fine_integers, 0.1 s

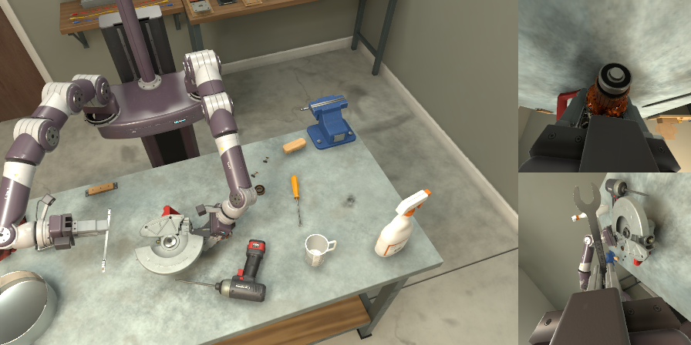R 585 -196 1145, 4 96 -29, -15 -28 -95, 10. L 584 48 944, -4 -62 -78, 97 -20 11, 62. Base. Camera 1205 72 2007, -60 16 -78, 30 95 -3
58505,-19587,114481,-18537,1684,702,1000,58413,4792,94379,20222,15927,-5978,6177,0,0,0

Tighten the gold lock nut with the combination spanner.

58529,-19520,114447,-18545,1683,689,26,58455,4818,94648,20472,16126,-5712,5143,1,5,1
